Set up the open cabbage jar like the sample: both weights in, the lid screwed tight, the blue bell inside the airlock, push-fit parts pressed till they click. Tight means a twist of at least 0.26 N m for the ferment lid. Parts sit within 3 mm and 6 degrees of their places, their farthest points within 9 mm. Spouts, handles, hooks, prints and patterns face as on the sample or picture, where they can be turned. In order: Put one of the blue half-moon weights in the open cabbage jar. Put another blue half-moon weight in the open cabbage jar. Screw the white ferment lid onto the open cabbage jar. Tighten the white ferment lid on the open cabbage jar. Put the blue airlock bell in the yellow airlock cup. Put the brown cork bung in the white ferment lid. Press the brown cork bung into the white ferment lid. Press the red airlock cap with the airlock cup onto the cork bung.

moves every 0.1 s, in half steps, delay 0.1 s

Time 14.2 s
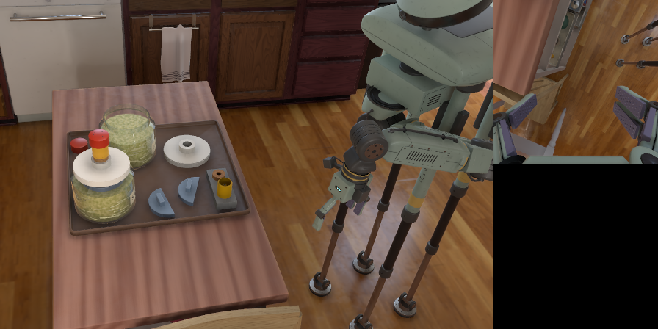C539 R574739493489599501578508562120e664704516

hold
B502498499
B506493498
B513485496
B519477493
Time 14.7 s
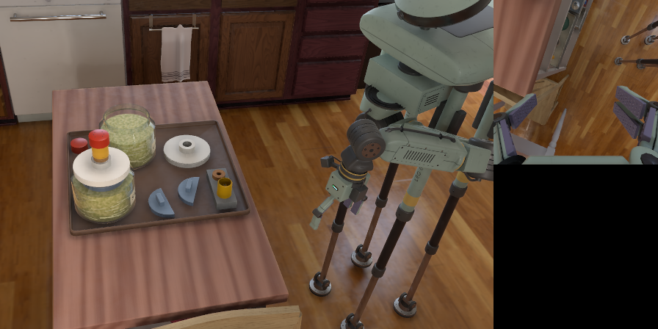C539 R570739494489599502579508561120e660704517

B525471491
B529466490
B532462489
B534461488
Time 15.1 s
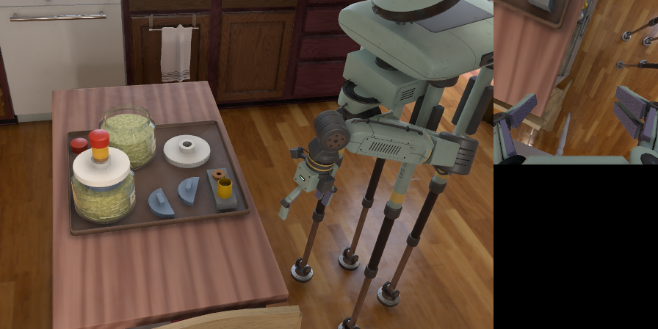C539 R548739502489599502580508559120e639704522

B535460488
B534461489
B531463489
B528467490
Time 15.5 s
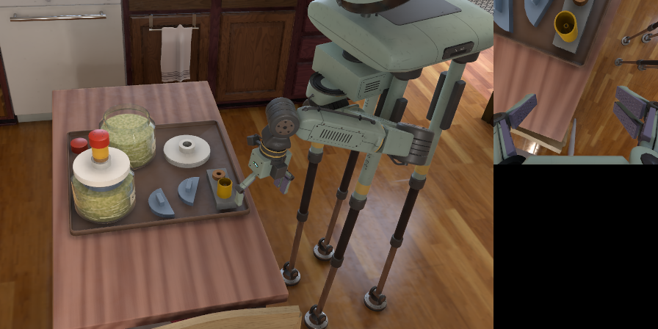C539 R523739512489599502582508556120e614704529

B524472491
B519478494
B512486496
B506493498
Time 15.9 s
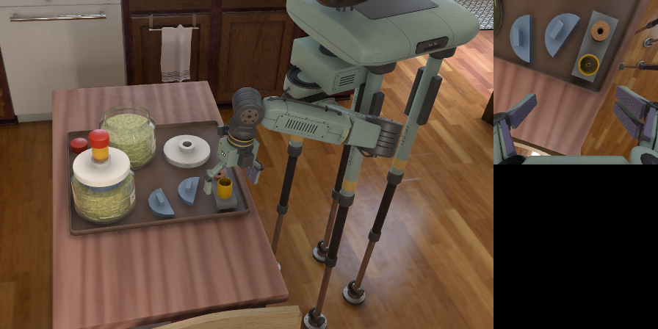C539 R508739518490599502584507554120e601704533

hold
hold
hold
hold
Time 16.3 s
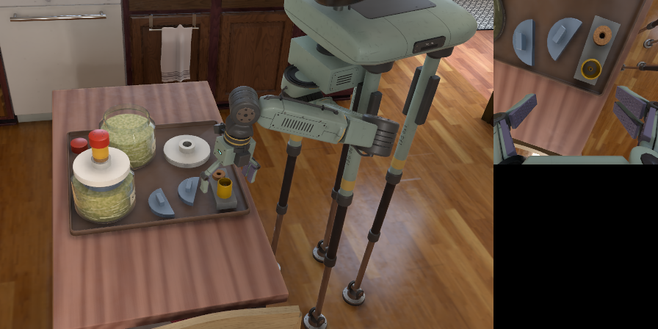C539 R507739519489599502584508554120e599704533

R497500504498514500460
R493498505496530501460
R488498510492550500460
R483498513488568500460e482516486
